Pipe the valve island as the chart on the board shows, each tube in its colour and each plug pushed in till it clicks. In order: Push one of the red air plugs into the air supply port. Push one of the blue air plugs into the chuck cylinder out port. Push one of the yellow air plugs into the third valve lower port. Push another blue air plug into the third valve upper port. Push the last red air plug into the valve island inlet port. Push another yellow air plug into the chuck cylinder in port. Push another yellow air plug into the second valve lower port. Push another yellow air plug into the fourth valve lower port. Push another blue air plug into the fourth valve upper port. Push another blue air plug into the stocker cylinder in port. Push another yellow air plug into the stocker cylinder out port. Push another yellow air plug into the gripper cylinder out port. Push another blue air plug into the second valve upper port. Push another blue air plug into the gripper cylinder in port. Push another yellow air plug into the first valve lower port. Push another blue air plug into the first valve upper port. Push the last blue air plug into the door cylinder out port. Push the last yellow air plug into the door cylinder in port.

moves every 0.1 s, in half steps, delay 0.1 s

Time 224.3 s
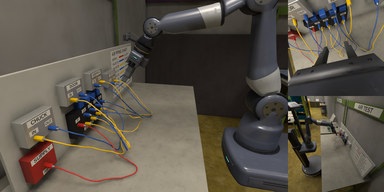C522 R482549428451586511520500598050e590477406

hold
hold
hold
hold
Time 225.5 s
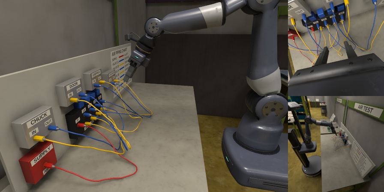C522 R482549428451587511520499598050e590477406

done
